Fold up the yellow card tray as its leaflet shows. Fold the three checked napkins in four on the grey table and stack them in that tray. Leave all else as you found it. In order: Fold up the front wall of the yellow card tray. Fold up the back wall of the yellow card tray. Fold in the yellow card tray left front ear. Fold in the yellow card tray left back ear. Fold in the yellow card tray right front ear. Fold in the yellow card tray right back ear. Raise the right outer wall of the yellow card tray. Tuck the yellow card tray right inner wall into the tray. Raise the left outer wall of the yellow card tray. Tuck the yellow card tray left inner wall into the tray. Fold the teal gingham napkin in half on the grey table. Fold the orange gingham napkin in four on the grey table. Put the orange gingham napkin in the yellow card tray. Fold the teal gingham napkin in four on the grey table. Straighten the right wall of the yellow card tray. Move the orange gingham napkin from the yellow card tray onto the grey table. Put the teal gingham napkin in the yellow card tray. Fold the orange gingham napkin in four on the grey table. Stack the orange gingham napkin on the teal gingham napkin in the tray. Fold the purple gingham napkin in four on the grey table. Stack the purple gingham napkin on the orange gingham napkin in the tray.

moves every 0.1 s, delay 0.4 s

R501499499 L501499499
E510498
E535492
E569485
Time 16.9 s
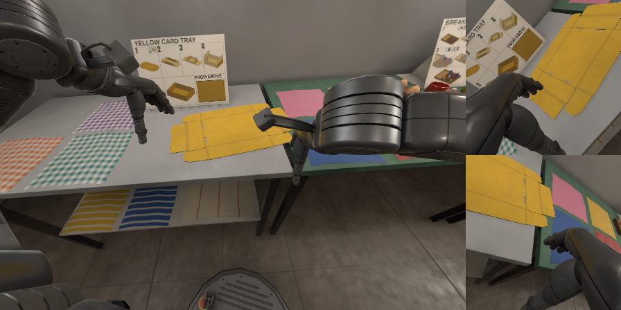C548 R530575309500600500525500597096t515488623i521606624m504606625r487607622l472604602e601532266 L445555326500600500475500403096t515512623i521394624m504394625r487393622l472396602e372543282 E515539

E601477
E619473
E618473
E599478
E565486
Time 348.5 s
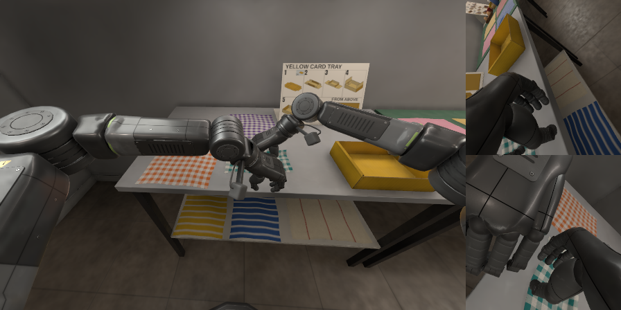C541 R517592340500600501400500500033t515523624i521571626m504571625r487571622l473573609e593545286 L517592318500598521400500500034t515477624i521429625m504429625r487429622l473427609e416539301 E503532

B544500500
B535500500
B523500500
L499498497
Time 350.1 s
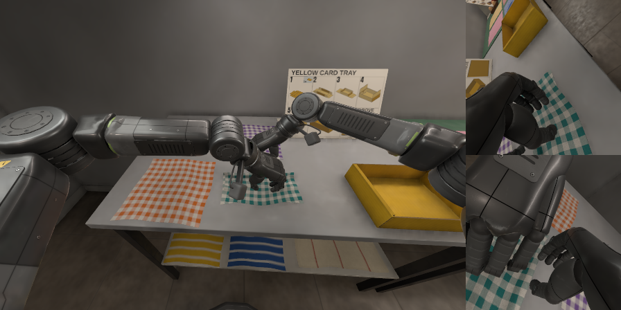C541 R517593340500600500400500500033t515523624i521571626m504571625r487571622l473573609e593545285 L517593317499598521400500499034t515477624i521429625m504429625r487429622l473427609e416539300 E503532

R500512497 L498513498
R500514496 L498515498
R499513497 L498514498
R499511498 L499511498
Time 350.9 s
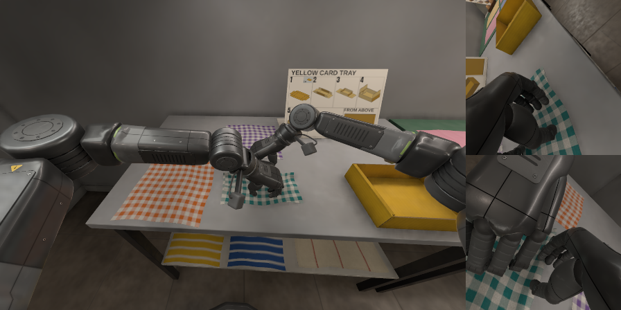C541 R517599339500600500400500500033t515523624i521571626m504571625r487571622l473573609e593549285 L516600317499598521400500499034t515477624i521429625m504429625r487429622l473427609e415542301 E503532

R499499499
hold
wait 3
R500500499 L499500499
R500502499 L499501499
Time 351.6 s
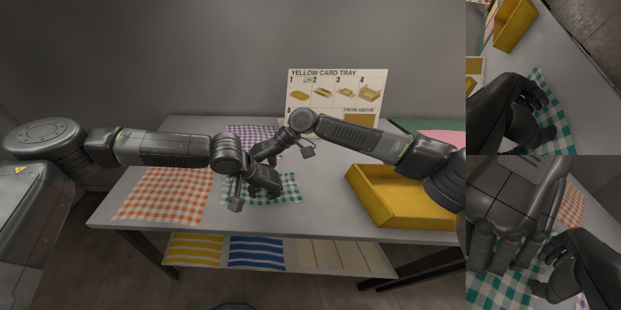C541 R517602339500600500400500500033t515523624i521571626m504571625r487571622l473573609e593550285 L516602317499598521400500499034t515477624i521429625m504429625r487429622l473427609e415544301 E503532

R500503499 L500503500
R499503499 L500503500
R499502499 L500503500
R499502499 L499503499
R499502499 L499503500
R500502500 L499503500
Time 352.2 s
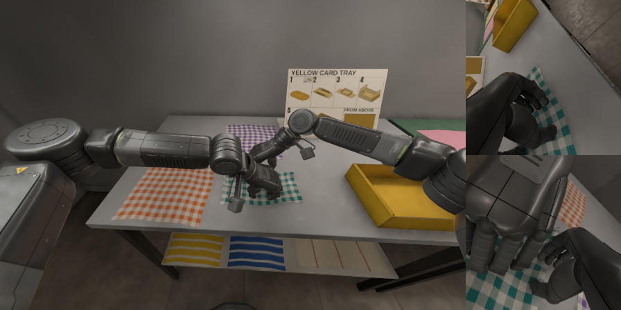C541 R517603339500600500400500500033t515523624i521571626m504571625r487571622l473573609e594550285 L516603317499598521400500499034t515477624i521429625m504429625r487429622l473427609e415544301 E503532

L499503500
hold
hold
R500501499t500505500i500494500m500495500r500495500l500495500 Lt500495500i500503500m500504500r500505500l500505500
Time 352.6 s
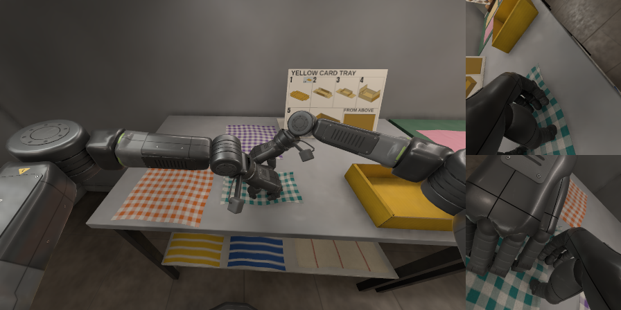C541 R517604339500600500400500500033t515523624i521570626m504571625r487571622l473573609e593551286 L516604317500598521400500500033t515477624i521429625m504429625r487429622l473427609e415545302 E503532

hold
R500502499i500493500r500495500l500495500 Lm500504500r500505500l500505500
Rt500504500i500493499m500495500r500495500l500495500 Lt500496500i500503500m500504500r500506500l500505500
Rt500504500i500494499r500495500l500495500 L498503499t500496500m500504500l500505500
R500503499i500494500m500495500r500495500l500495500 Li500503501m500505500r500506500l500505500
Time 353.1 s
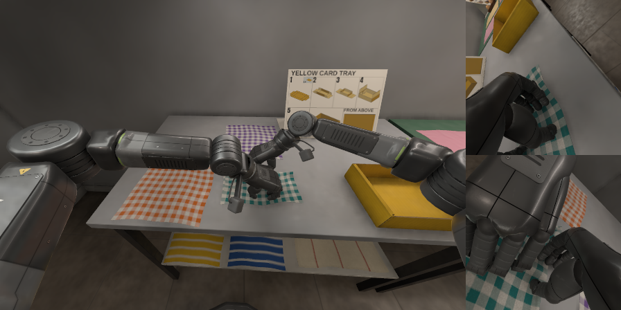C541 R517604339499600500400499500029t515525624i521568626m504569625r487569622l473571609e593551286 L516604317500598521400501500030t515475624i521431625m504431625r487431622l473429609e415545302 E503532

Rt500504500m500495500r500495500l500495500 Lt500496500m500505500r500506500l500505500
Rt500504500i500496500m500495500r500495500l500495500 Lt500496500i500503500m500505500r500506500l500505500
Rt500505500i500494500m500495500r500495500l500495500 Lt500496500i500505500m500505500r500506500l500505500
R500502499t500505500m500495500r500495500l500495500 Lt500496500i500505500m500505500r500506500l500505500
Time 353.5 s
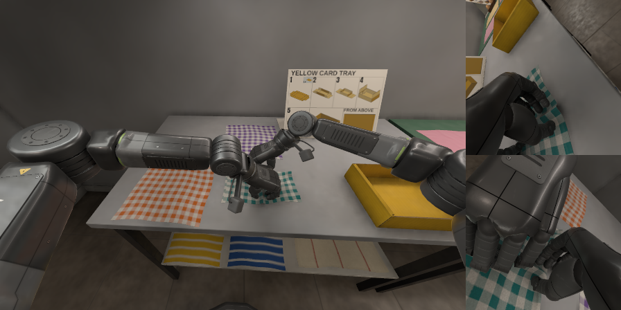C541 R517604339500600500400500500018t515529624i521560625m504563625r487563622l473565609e593551286 L516604317500598521400501499021t515470624i521433625m504436625r487438622l472436609e415545302 E503532

Rt500506500i500494500m500495500r500495500l500495500 Lt500496500m500505500r500506500l500505500
Rt500507500i500493499m500495500r500495500l500495500 Lt500496500i501505500m500505500r500506500l500505500
Rt500508499i500493498m500494499r500495500l500495500 Lt500496500i501505500m500505500r500505499l500505500
Rt500503499m500494499r500494500l500495500 Lt500495500i500505500m500505500l501505500
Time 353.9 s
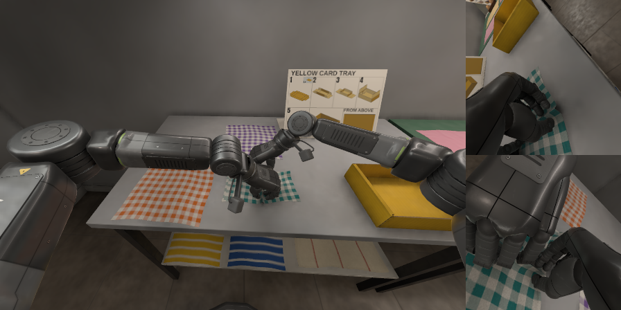C541 R517604339500600500400500500010t515532625i521555626m504558625r487556622l472559609e593551286 L516604317501598521400501499011t515466624i520437625m504442625r487445622l472442609e415545302 E503532

Rm500496499l500496500 Lt500495500i500504500m500505500
Rt501520494i499492497m500496498 Lt500494500i500505500m500505500r500501500
Rt503534487i498486494m501493496 Lt500497499i500505500m500502499l500501500
Rt505543479i498480490m501490494 L498503499i500506500
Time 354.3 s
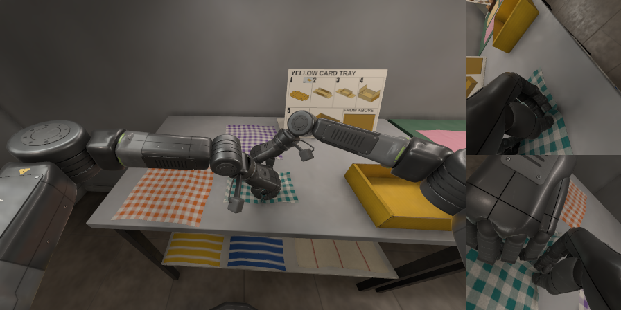C541 R517604339500600500400500500004t515533626i521550625m504554626r487550622l472552609e593551286 L516604318500598521400501499002t515462625i521443625m504448625r487452622l472448609e415545302 E503532

Rt504541479m501488494 Li500507499
R500502500 Lt501487496m501505498
Ri496478489 Lt503473489i499512494m501509496
Rt505535480i497477489 Lt505461480i498518490m501512494
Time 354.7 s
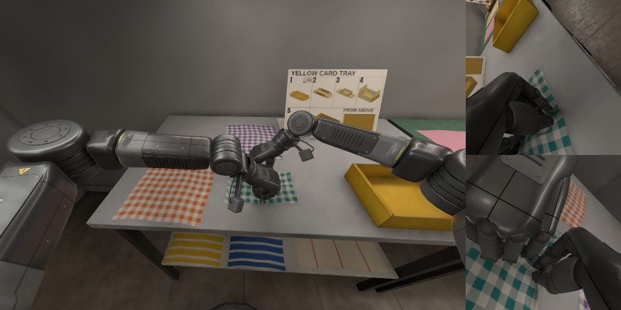C541 R517604339500600500400500500000t517538625i525549625m504553625r487547622l472549609e593551286 L516604318500598521400500499000t515462626i521446626m503449626r487453622l473451609e415545302 E503532

Rt505536480i497476488 Lt506458478i498521489m501513493
hold
L499504498
hold
